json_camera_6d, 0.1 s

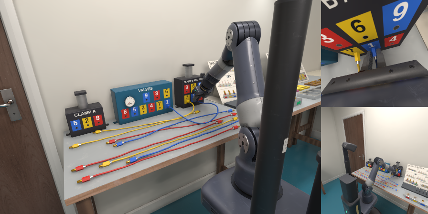R 224 -50 1148, -26 51 82, 88 -22 42, 15. Base. Camera 398, -7 -94 -33
{"arm": {"position": [0.224, -0.050, 1.148], "rotation": [-0.390, -0.834, 0.391, 0.883, -0.217, 0.417], "gripper": 0.015}, "base": [0.000, 0.000, 0.000]}

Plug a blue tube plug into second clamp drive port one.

{"arm": {"position": [0.224, -0.050, 1.146], "rotation": [-0.390, -0.833, 0.392, 0.882, -0.217, 0.418], "gripper": 0.032}, "base": [0.000, 0.000, 0.000]}
